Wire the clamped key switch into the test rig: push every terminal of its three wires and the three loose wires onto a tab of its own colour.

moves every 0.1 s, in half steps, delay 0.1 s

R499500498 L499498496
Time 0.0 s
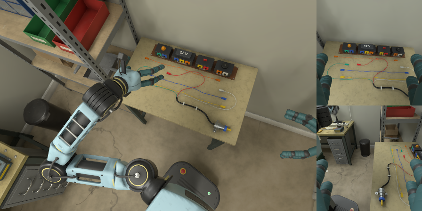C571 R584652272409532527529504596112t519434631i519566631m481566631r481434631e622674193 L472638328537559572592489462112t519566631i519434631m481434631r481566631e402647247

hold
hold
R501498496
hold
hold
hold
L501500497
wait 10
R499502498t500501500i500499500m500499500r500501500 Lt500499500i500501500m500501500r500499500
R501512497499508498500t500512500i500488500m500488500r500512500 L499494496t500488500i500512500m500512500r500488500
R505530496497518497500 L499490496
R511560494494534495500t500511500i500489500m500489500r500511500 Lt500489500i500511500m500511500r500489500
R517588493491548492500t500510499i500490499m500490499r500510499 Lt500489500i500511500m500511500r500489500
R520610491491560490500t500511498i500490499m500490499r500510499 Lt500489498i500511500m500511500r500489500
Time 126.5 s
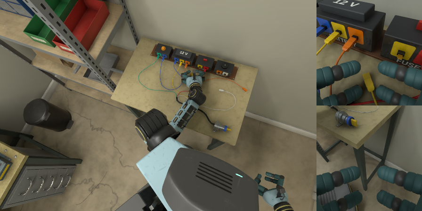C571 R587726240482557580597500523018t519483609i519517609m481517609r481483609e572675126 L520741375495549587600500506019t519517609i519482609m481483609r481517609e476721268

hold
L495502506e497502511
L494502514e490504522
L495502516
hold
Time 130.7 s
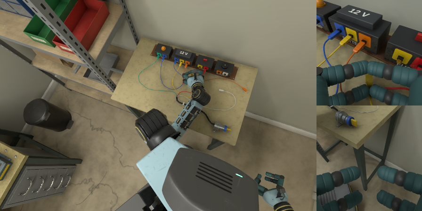C571 R587725240481557580597500523018t519483609i519517609m481517609r481483609e572675126 L519735372486551585599500516000t519503608i519494609m481493610r481508610e479721267

L499498498500508500500
L503498497500518500500e467500502
L506496494500536500500
L510494493500550500500r500476473
L514494491502564499500e389488520
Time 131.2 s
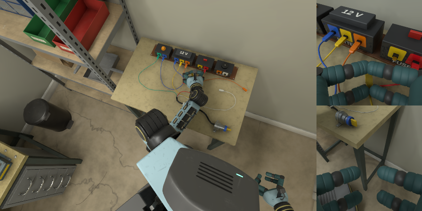C571 R588726240481557580597500523018t519483609i519517609m481517609r481483609e572675126 L520735371497551586600500504000t519503608i519494609m481493610r481508610e474721267

L518494492502570499500e376480539
L522496497500566500500e381474554
L522498504500558500500e400472563
L517500507499540498500e431478555
L514500510499526498500m500523474
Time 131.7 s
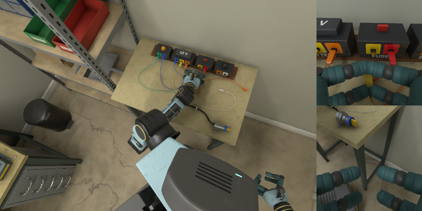C571 R587725240481557580597500523018t519483609i519517609m481517609r481483609e572675126 L525734371533550580592501461000t519503608i519494609m481493610r481508611e453717275

L509500514
L509498520m500523474r500476472
L509500520
L505500517
L503500510
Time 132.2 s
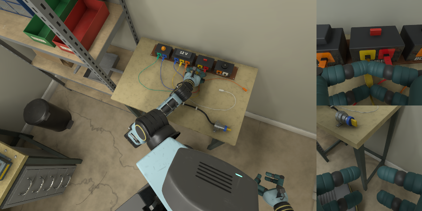C571 R587725240482557580597500523018t519483609i519517609m481517609r481483609e572675126 L528734374540550577589500454000t519503608i519494609m481494609r481509611e448716282

hold
hold
hold
L501500502500506500500
L501500502500512500500
L501500502500518500500
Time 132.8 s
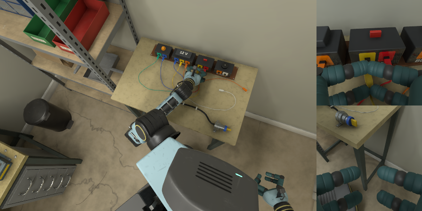C571 R587725240481557580597500523018t519483609i519517609m481517609r481483609e572675126 L528734375541550576588500453000t519503608i519494609m481494609r481509611e449716283

L501498502500518500500
L501498502500514500500
L500498500
hold
hold
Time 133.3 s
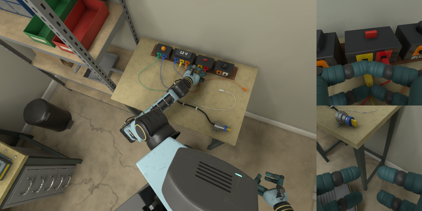C571 R587725240482557580597500523018t519483609i519517609m481517609r481483609e572675126 L529734375548550572583500444000t519503608i519494609m481494609r481509611e443713287

hold
L499498503
L499498504
hold
L501500504
L502500508
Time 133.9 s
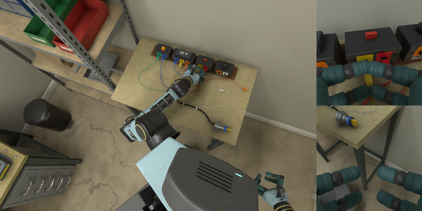C571 R587725240482557580597500523018t519483609i519517609m481517609r481483609e572675126 L529734376548550572583500444000t519503608i519494609m481494609r481509611e443713288

L504500511502498499500
L503500510509494495500
L500498506518486492500
L499498504524482488500
L499498504526480488500
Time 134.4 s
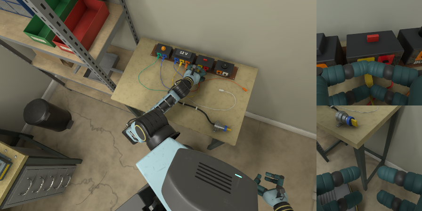C571 R587725240482557580597500523018t519483609i519517609m481517609r481483609e572675126 L529734377546545576585501448000t519503608i519494609m481494609r481509611e446715286

L502498506520486490500
L502500506
L500500508506496498500e510502493
L500500508
hold
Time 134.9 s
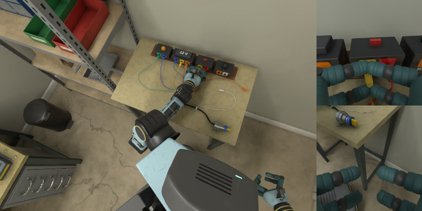C571 R587725239482557580597500523018t519483609i519517609m481517609r481483609e572675126 L529733376542535584589501455000t519503608i519494609m481494609r481508611e454718275

hold
hold
L503500516
L505500523
L508500531
L512502538
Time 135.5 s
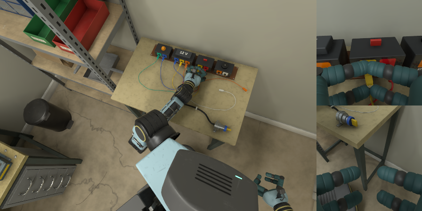C571 R587725239482557580597500523018t519483609i519517609m481517609r481483609e572675126 L529733377542535584589501455000t519503608i519494609m481494609r481509611e453718276

L513504540
L513508536m500522476
L507508521m500522478r500475474
L501508510r500475475
L499506503
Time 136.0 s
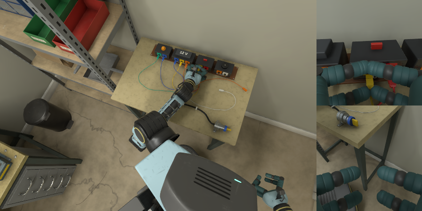C571 R587725239482557580597500523018t519483609i519517609m481517609r481483609e573674127 L530732378542535584589501455000t519503608i519494609m481494607r481509609e454718279

L496506499
L497504499m500519483r500477476
L496500499m500518483
hold
Lm500518482
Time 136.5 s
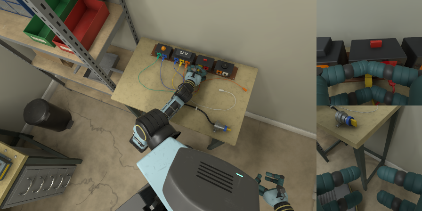C571 R588725240482557580597500523018t519483609i519517609m481517609r481483609e572675127 L530733378542535584589501455000t519503608i519494609m481498605r481507609e454718276

hold
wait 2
Lt500488489i500520479m500515486r500480480
Lt500498496i500508491m500504496r500491491
Lt500509500i500495498m500491502r500504498
Lt500511501i500491500m500488503r500507500
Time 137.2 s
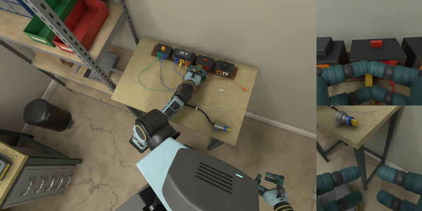C571 R587725240481557580597500523018t519483609i519517609m481517609r481483609e572675126 L529733378542534584589501455000t519505608i519494609m481497606r481508609e454718276

Lm500487504r500508500
Lm500488504r500506501
Lm500494502r500502500
Lm500499500
L500500500500498500500m500502500
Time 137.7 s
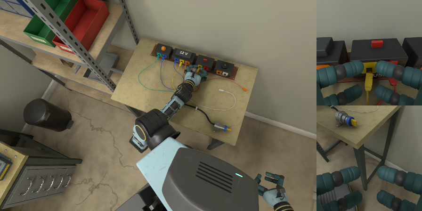C571 R587725240481557580597500523018t519483609i519517609m481517609r481483609e572675126 L529733378542534584589501455012t519515609i519486609m481483609r481515609e454718276

L500500500499492498500
L500502500499488498500
L500502500499486498500
L500502500499490498500
hold
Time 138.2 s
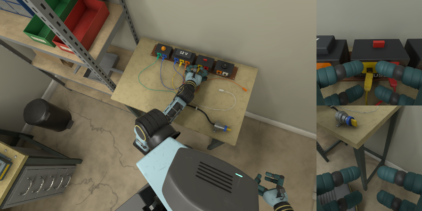C571 R587725240482557580597500523018t519483609i519517609m481517609r481483609e572675126 L529733378537534586592500461013t519515609i519486609m481485609r481515609e459719273

hold
hold
L496500499
L494500500
L494500500
hold
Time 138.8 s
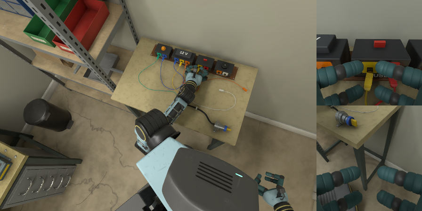C571 R587725240481557580597500523018t519483609i519517609m481517609r481483609e572675126 L529733378536534587592500462013t519515609i519486609m481485609r481515609e460720272

hold
hold
Lt500495500i500505500m500505500r500495500
hold
Lt500495500i500505500m500505500
Lt500495500i500505500m500505500r500495500
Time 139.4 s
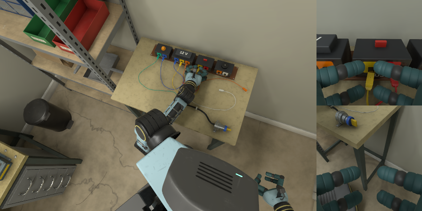C571 R587725240481557580597500523018t519483609i519517609m481517609r481483609e572675126 L529733378536534587592500462007t519511609i519488609m481488609r481512609e460719272

Lt500495500i500505500m500505500r500495500
Lt500495500i500505500m500503500r500495500
Lt500495500i500505500m500499500r500501500
Lt500495500i500506500m500499499
Lt500494499i500506499r500501499
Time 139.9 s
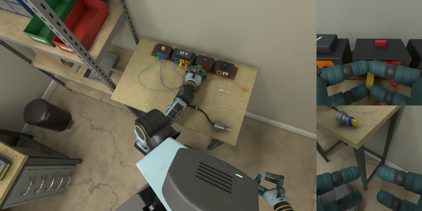C571 R587725240481557580597500523018t519483609i519517609m481517609r481483609e572675126 L529733378536534587592500462000t519506610i519493610m481491610r481508610e460719272

Lt500497497i500504496m500504497r500496498
L500500500t500496496i500507494m500506497r500494497
L502500499m500506497r500494497
L504500499
hold
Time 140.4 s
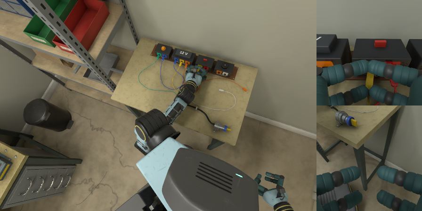C571 R587725240481557580597500523018t519483609i519517609m481517609r481483609e572675126 L529733378536534587592500462000t519505610i519493611m481492609r481508609e460719272

hold
hold
hold
L502500508
L505500515
L509500522e506506525
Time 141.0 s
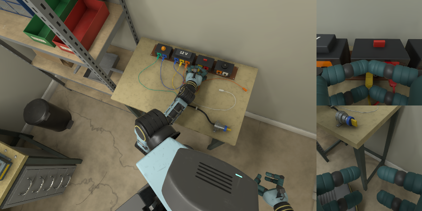C571 R587725240482557580597500523018t519483609i519517609m481517609r481483609e572675126 L529733378536534587592500462000t519505610i519493611m481492609r481508609e461720272

L512500530m500505498e508506533
L513502534e510506531
L510502532r500495499e510504526
L509506529e510504520
L507504521e507502510
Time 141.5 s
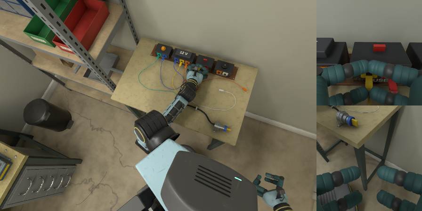C571 R587725239482557580597500523018t519483609i519517609m481517609r481483609e572675126 L530733380536535587592500462000t519505610i519493611m481492606r481508607e461720276

L501504510e504500499
L497504499e498498486
L496504493e496498480
L494504489e497498482
Le498498488
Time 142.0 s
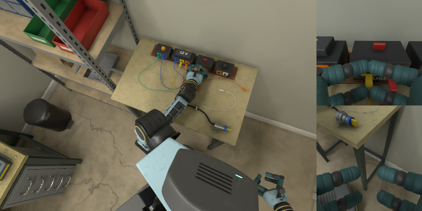C571 R587725240482557580597500523018t519483609i519517609m481517609r481483609e572675126 L530733379536535587592500462000t519505610i519493611m481492608r481508608e461720274

hold
hold
Lt500495496i500507494m500506496r500494496
Li500508494
Lm500507495r500493495
Lt500494496i500509494m500508495
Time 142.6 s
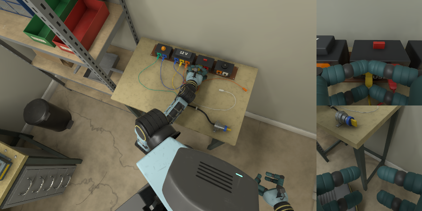C571 R587726240481557580597500523018t519483609i519517609m481517609r481483609e572675126 L530733379536534587592500462000t519504610i519494611m481492610r481508610e461720273

Lt500494495i500510492m500508494r500492494
Lm500509493
Lt500493495i500511492r500491493
Li500511491m500510492r500490492
Lt500493495i500512491
Lt500493494i500512490m500511491r500489491
Lt500492494i500513490m500512491r500488491
Lt500492493i500513489m500512490r500488490
Li500514488m500513489r500487489
Lt500491493
Li500515487m500514488r500486488
Lt500491492
Lt500495495i500510491m500510491r500490491
L498500501t500505498i500499496m500500496r500500496
Lt500512500i500490499m500492499r500508499
Lt500512501i500489500m500491500r500510500
L496494495496500501500t500509501m500491501r500510501
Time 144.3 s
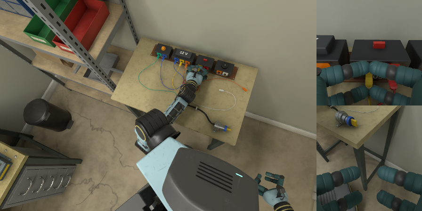C571 R587726240481557580597500523018t519483609i519517609m481517609r481483609e572675126 L530734379536534587592500462000t519508608i519492608m481491608r481508608e461720273

L494488489489502506500r500505501
L491478480478510511500m500498500
L490468469467520517500
L501466458464536520500
L518468450467550521500e422462600
